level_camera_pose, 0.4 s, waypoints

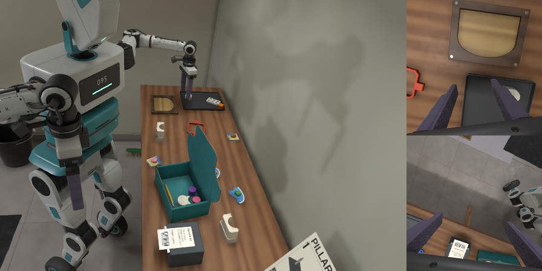R -245 597 557, 0 100 0, -40 0 91, 128. L 11 851 1556, 0 100 -1, -43 0 90, 68. Base. Camera 955, 8 59 81, 99 -13 0
R439649389500600500460500591128 L503713639500600499457500590068 B500500500

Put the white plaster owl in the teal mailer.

L507716666500600501456499590068
